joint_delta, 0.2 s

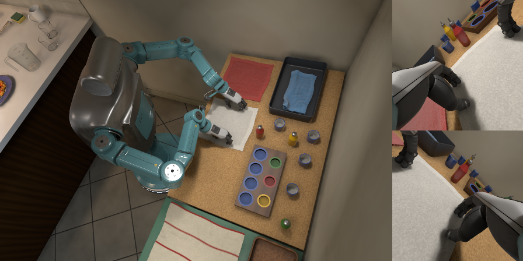R joints 90 25 -95 108 40 -93 105, 534 -90 817, 1 0 -100, 94 -33 1, 46, tips 15 16 124, 21 77 126, 4 77 125. L joints 74 30 -71 96 42 -69 44, 598 91 817, 0 0 -100, -94 34 0, 45, tips 15 -17 124, 21 -77 125, 4 -77 125. Torso joints 213. Base. Camera 683 -605 1984, -22 43 -88, 98 7 -21

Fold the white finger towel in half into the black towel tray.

R498500499498500503499484t500504500i500495499m500496500 L499500499499501501499484t500496500i500504500m500503500 B500500500
